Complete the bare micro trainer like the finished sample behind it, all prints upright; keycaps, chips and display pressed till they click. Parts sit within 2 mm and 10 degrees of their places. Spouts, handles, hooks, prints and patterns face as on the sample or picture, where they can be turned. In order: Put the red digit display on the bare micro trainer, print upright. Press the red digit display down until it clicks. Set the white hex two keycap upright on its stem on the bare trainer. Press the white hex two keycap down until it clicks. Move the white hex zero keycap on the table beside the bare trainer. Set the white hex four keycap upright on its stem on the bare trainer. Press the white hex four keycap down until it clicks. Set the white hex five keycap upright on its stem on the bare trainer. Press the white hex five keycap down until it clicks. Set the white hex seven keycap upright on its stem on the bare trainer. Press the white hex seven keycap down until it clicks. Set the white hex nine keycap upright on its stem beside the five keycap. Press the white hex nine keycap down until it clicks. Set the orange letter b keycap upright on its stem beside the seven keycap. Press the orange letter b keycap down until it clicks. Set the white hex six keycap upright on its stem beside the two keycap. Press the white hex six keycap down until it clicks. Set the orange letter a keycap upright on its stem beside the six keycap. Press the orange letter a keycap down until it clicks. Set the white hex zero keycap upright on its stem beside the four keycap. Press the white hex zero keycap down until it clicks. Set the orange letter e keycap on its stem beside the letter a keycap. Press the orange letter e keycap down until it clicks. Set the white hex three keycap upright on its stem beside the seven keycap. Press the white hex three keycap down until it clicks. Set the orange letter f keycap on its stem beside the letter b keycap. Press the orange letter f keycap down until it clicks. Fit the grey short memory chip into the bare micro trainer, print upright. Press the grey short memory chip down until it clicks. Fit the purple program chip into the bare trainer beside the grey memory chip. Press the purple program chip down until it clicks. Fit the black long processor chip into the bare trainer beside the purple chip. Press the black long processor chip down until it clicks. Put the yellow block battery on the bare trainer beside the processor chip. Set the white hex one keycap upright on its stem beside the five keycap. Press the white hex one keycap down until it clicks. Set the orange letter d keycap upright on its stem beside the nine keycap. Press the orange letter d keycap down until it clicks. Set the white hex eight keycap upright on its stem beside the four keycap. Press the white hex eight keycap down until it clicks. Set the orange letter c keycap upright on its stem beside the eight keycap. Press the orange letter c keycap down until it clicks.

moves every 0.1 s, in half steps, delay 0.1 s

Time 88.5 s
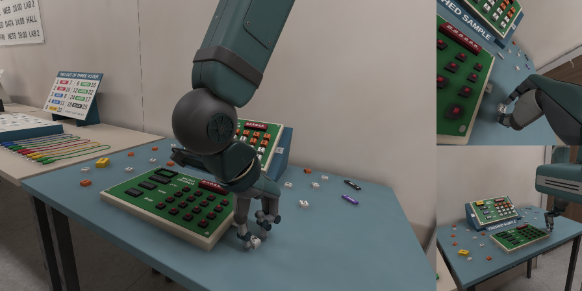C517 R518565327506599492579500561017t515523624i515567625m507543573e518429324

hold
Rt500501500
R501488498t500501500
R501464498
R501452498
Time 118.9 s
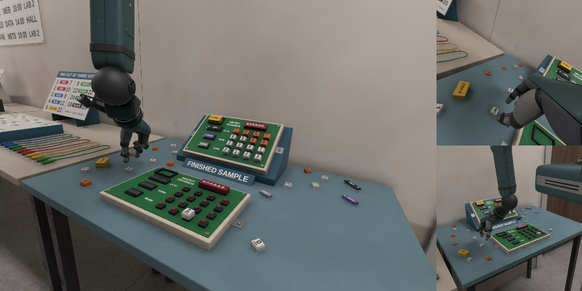C517 R439556394475596509536500593015t515526625i515568626m507544574e446419365

hold
R500500500
hold
hold
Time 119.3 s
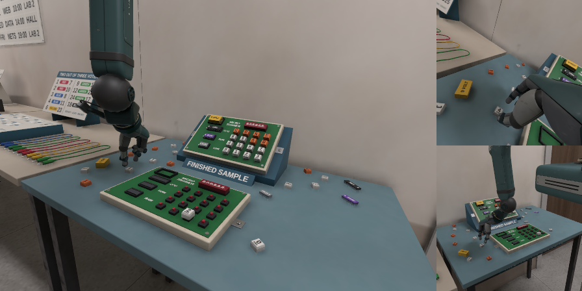C517 R438560395474596509535500594015t515526625i515568626m507544574e445422366

hold
R500504500
R499510502
R496522503500498500500
R495530502
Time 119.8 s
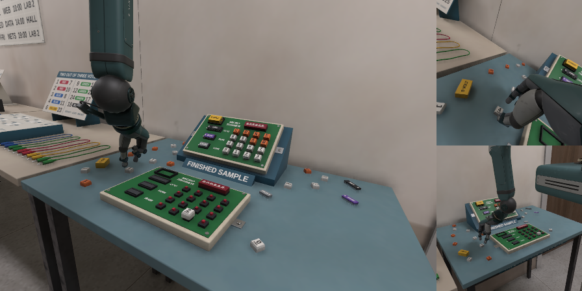C517 R438560395474596509535500594015t515526625i515568626m507544574e445423366

R496528500
R497518501
R497508501
hold
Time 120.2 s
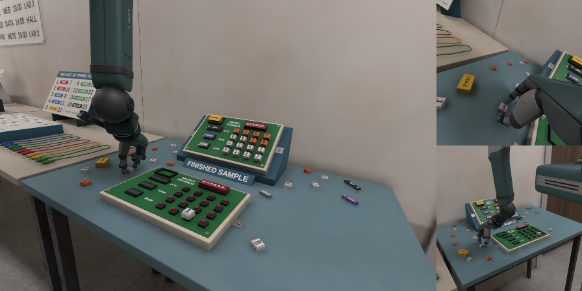C517 R437566395474596509534500594015t515526625i515568626m507544574e444428367

hold
hold
hold
R502500501501498498500t500505500i501492500
R500500500499496497500
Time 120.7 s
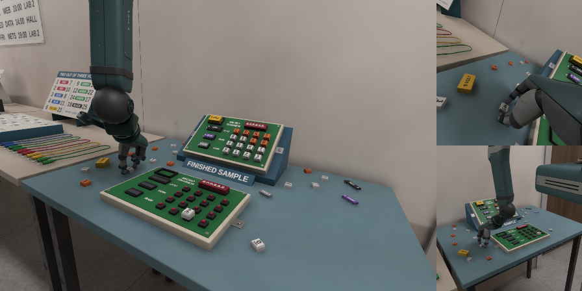C517 R437566395474596509534500594015t515526625i515568626m507544574e444428367

R500500500t500505500i501492500
Rt500505500i501492500
R499500502500494496500t500501499i500497499
R499500502498486490500t500501499i500497498
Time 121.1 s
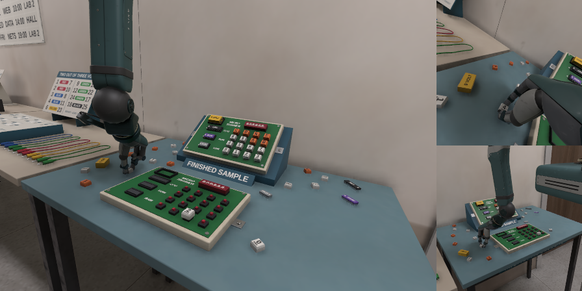C517 R437566396475597508532500595006t515531625i516560627m507544574e444428367

R496500503496474480500m499500499
R495498502493464472500i500498499
R495498502494458471500
R495498502497458470500
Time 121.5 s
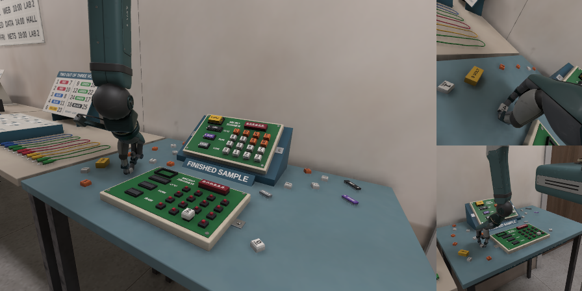C517 R436566396489599501513500599007t515530624i516559625m506544573e443426367

R495500502500466478500
R496500500501478485500
R498500499501490494500
hold
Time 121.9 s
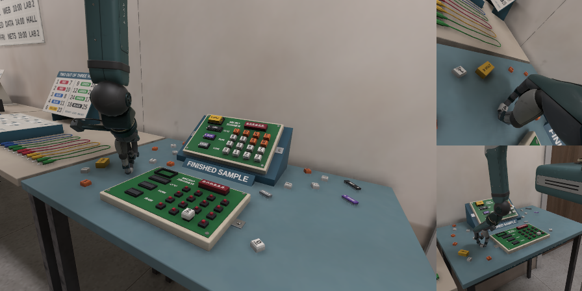C517 R436566396503600500492500600007t515530624i516559625m506544573e441425366

R500500500500500500500
hold
hold
R500498500
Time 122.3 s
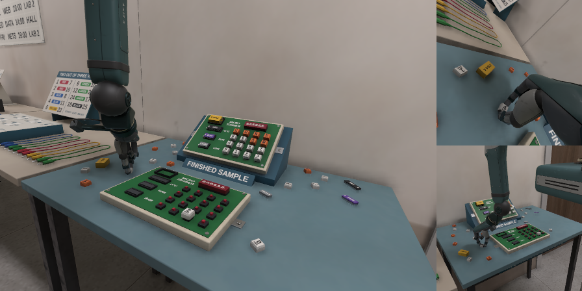C517 R436566396504600500491500600007t515530624i516559625m506544573e441425366

hold
R500496500
R501492498
R505474494
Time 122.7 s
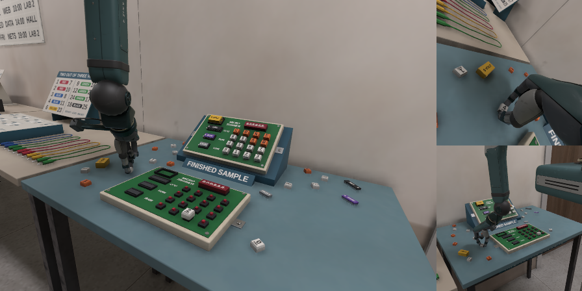C517 R436566396503600500491500600007t515530624i516559625m506544573e441425366

R513454486500504500500
R532440466499508502500
R548440445499514502500
R568460422499522502500
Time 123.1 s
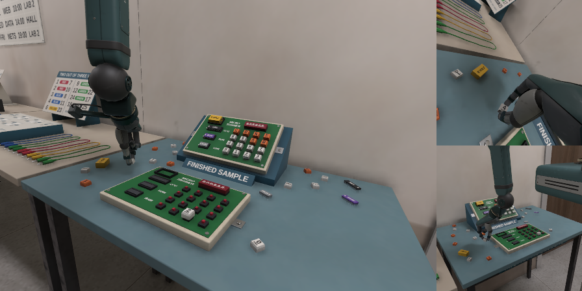C517 R440556391503600500495500600007t515530624i516559625m506544573e443417364

R582484406500530504500
R590498399500534504500
R592500400501538503500
R592500400501540503500
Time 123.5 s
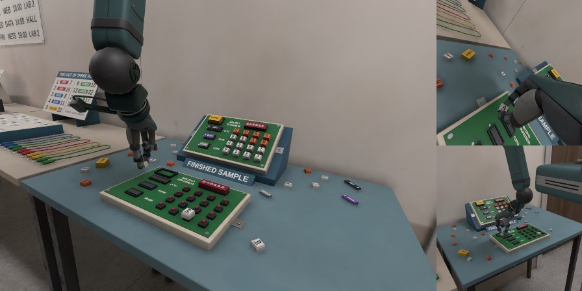C517 R456552373501600500516500599007t515530624i516559625m506544573e456413362

R589500403501542503500
R577502413499538502500
R565506429499534502500
R541516455500522500500
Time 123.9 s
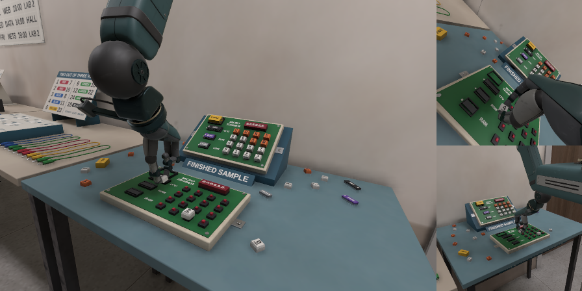C517 R472552355498600501543500590007t515530624i516559625m506544573e476418358

R522522477500510500500
R508518493
hold
hold
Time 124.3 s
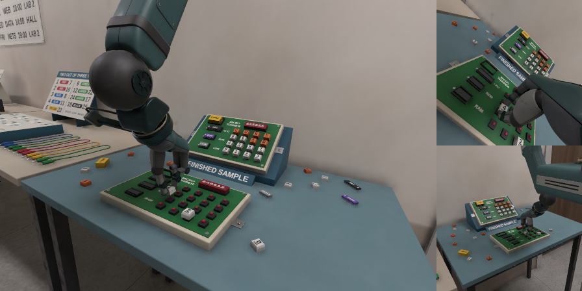C517 R476556350498600501549500587007t515530624i516559625m506544573e484423356

R503500499500500500500
hold
hold
hold
R500504500
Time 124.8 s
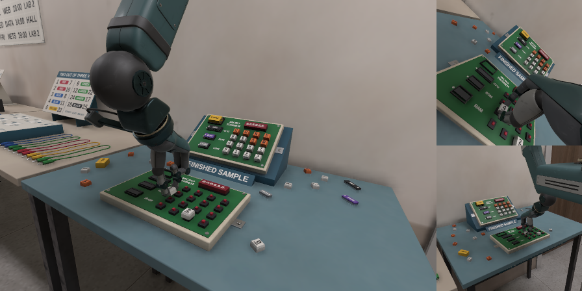C517 R476556350498600501549500587007t515530624i516559625m506544573e484423356

R498508499
R500512500
R500514500
hold
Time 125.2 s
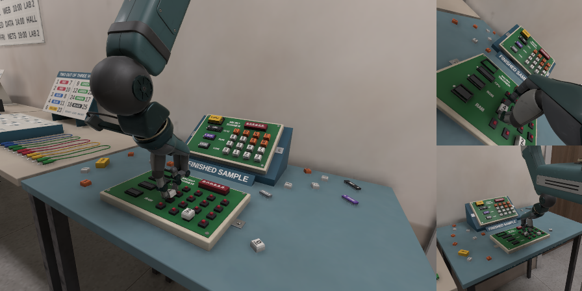C517 R476557350498600501549500587007t515530624i516559625m506544573e484425356

hold
hold
R503500499t500501500i500499500
R503500499500502500500t500499500i500499500
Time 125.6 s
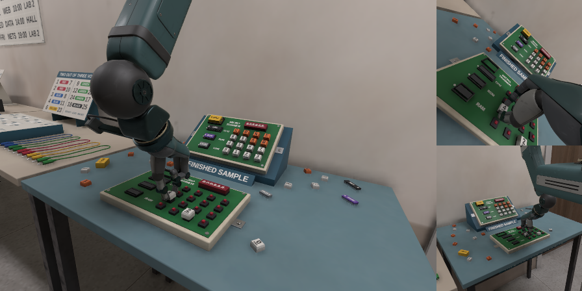C517 R476558350498600501549500587007t515530624i516559625m506544573e484426356

R503494499t500498500i500502500
R501486498t500496500i500504500
R495478491499508506500t500490500i499513500
R488478483498518514500t500493500i499511500m500500501
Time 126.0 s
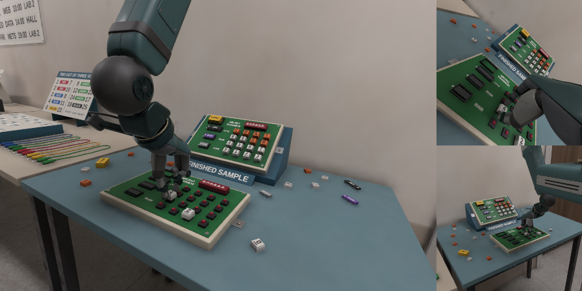C517 R476557350498600501550500586011t515527624i516562625m506544573e484425356

R482486478497526521500t500496500
R481496475496528522500
R488504483498518514500t500501500i500501500
R495510493499508506500
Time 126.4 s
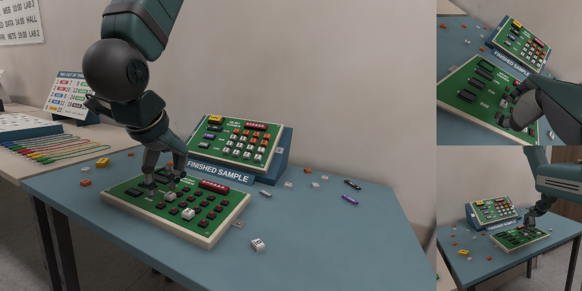C517 R473554346486599500562509578022t515521624i515571625m506544574e484421355

R498518499
R500522500
R501524498
R499528497
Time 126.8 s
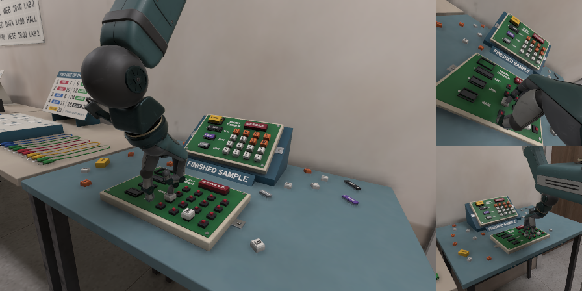C517 R472556345483599501565510575020t515522624i515570625m506544574e485423356

R497526496i499504501
hold
Ri499507502
Ri498508503
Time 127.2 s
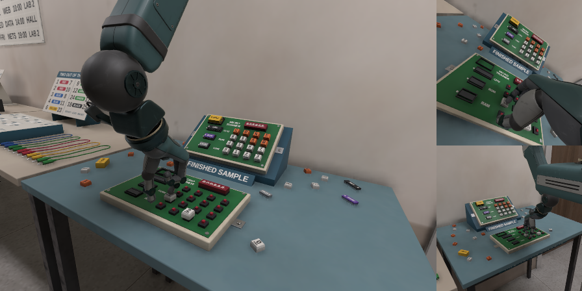C517 R473557346485599503565508576019t515522624i516567623m506544574e485425356

Ri498509503
Ri498510503
R494522495t500502500i498507502
R495508496i499504502
R495492496i499503501m500500499
R497482496m500500501
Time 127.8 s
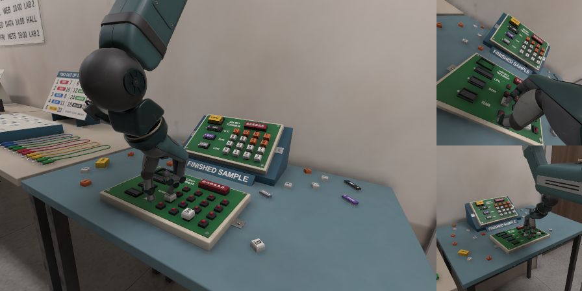C517 R472556345484599502565509576019t515523624i516570625m506544574e485424356

R504474502496502503500m500500501
R524480509501512503500t500499500m500500501
R550492520508522502500
R584500533514536502500
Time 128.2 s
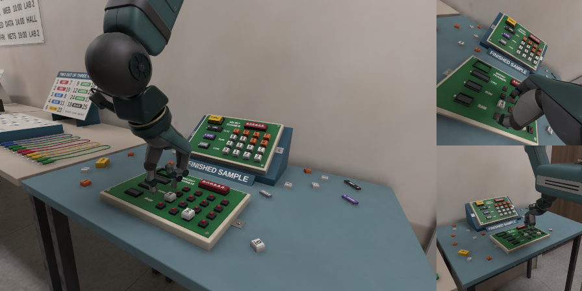C517 R475553346482598503569510572019t515523624i515571625m506544574e486418354

R607502540518544504500
R624500546521546503500
R632500548523546502500
R636500550526544501500
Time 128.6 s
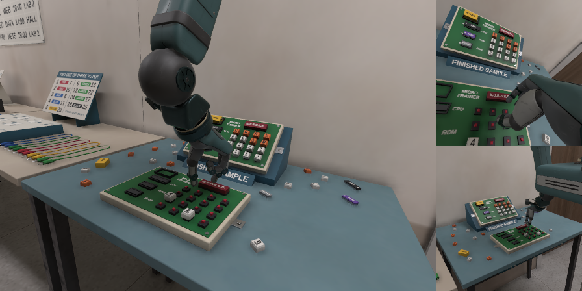C517 R497553356483596521587504550020t515523624i515571625m506544574e496416346

R636502550526540501500
R634502549526538501500
R634502549526534501500
R634502549526532501500
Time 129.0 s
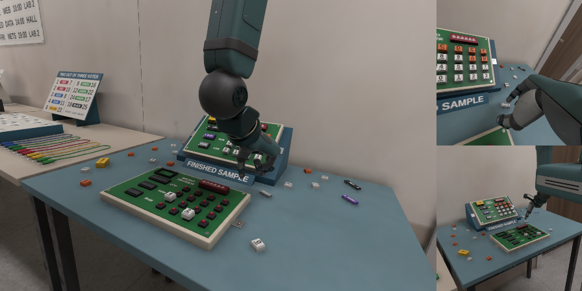C517 R524553368490590542597499523020t515523624i515571625m506544574e504418339

R633502550527530500500
R633504550529530500500
R634504549529528500500
R634502549529526500500
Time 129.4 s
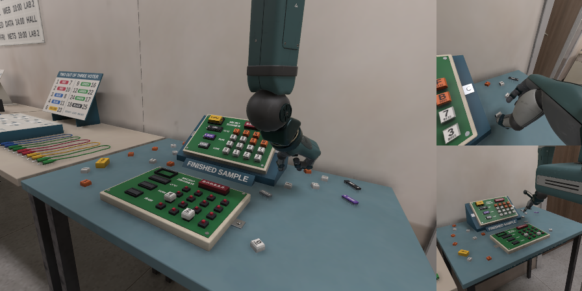C517 R551553379500581559600498502020t515523624i515571625m506544574e510425335

R630504549527524500500
R613514543522518500500
R591526532518514500500
R558536519
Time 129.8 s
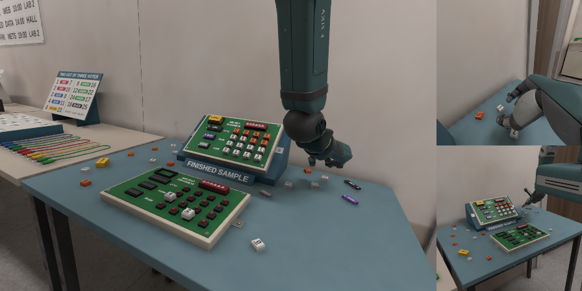C517 R576554390509570571599500487020t515523624i515571625m506544574e513438333

R528536507505504498500
R509526500501500498500
hold
hold
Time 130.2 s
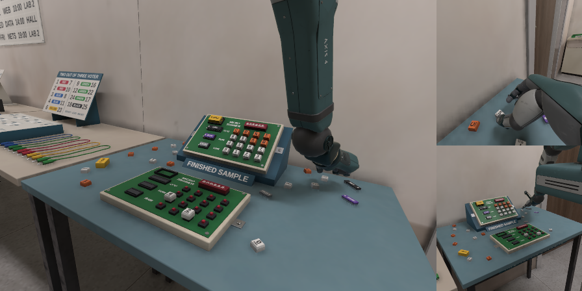C517 R582560392512567573599500484020t515523624i515571625m506544574e513449331

hold
hold
R499504502
R500508504
R500516509
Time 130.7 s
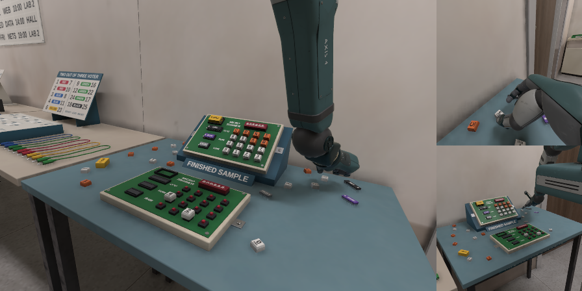C517 R582560392512567573599500484020t515523624i515571625m506544574e513450331

R501522512
R502524514500498500500
R502522514
R503516512
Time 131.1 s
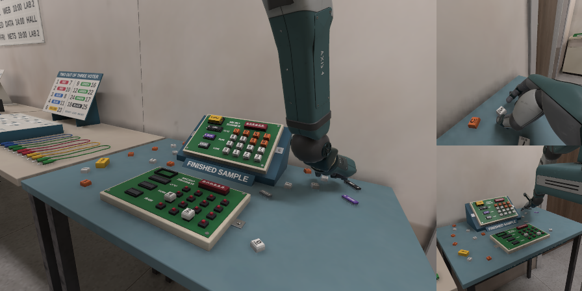C517 R582564393511567573599500485020t515523624i515571625m506544574e512455331

R503512508
R501506503500500500500
hold
hold
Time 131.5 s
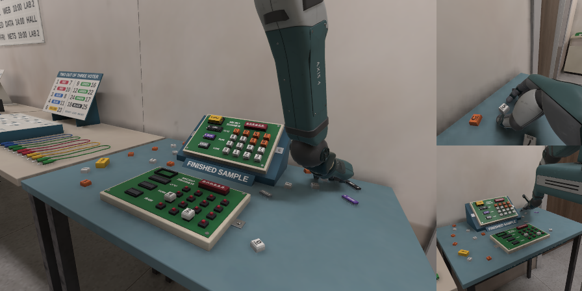C517 R582567396510567573599500486020t515523624i515571625m506544574e511459331

R502500501
hold
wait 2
Rt500505500i500496500
R501500503
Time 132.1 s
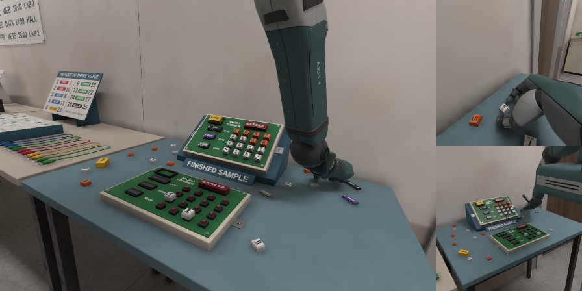C517 R583567396510567574599500486020t515523624i515571625m506544574e511459331

Rt500505500i500496500
Rt500505500i500495500
Rt500504500
Rt499504500i500495500
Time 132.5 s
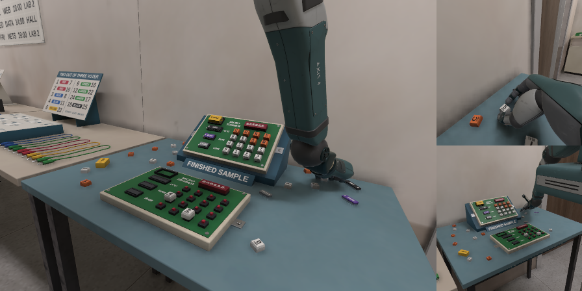C517 R583567396510567574599500486013t516528624i515567625m506544574e511459331

Rt499504500i500495500
R500500500498500499500t500501500i500499500
R500498500491496500500m500500499
R501498503481492502500
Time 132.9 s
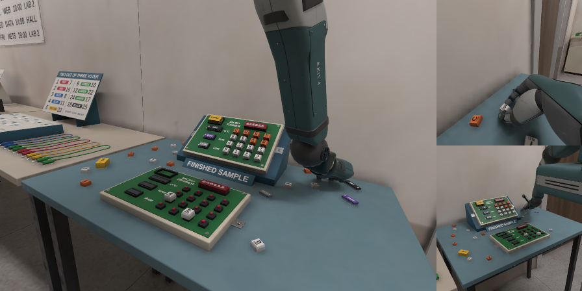C517 R583567396510567574599500486007t515531625i515563626m506544574e511459331

R502496505468482502500t499503499i500497499m500500498
R504494506455472501500
R505494509442458497500
R506496512435444493500
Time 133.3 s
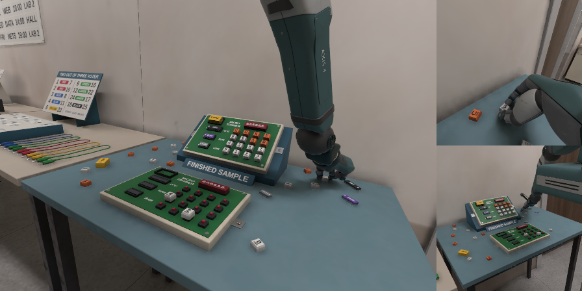C517 R583566396502581559600499498007t516532624i515563625m506544573e511455332

R503496512435434487500t500502500
R501498512440430482500
R497498510452434479500
R497500507463444480500
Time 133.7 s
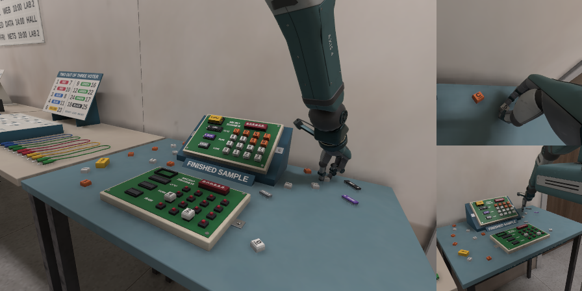C517 R583566397493597522594499535007t515532625i515563625m506544573e510456333

R497500505476460484500
R498502504485474489500
hold
hold
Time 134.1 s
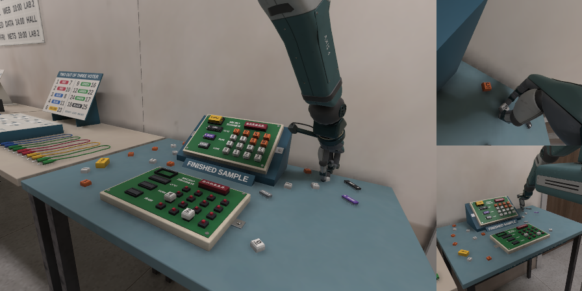C517 R583566397503600497574500567007t515531625i515562625m506544573e509458334

R500500500500500500500
hold
Rt500502499i500499500
R500500500504506502500t500501500
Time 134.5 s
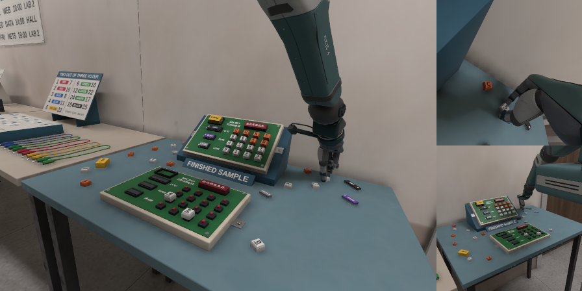C517 R583566397504600496573500568007t515531625i515562625m506544573e509458334

R501498498508514506500t500499500i500501500
R504498497513522511500t500497500i500503500
R504500497516528512500t500495500i500506500
R504500497515526511500t500494500i500505500
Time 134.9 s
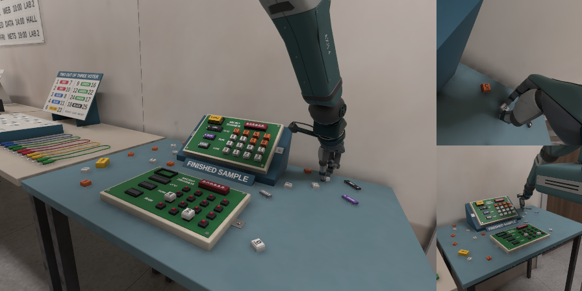C517 R583566397500600501579500562009t515530625i515563625m506544573e509457334

R502500496512520508500t500496500i499502500m500500501
Rt500499500
hold
Ri500501500m500500501
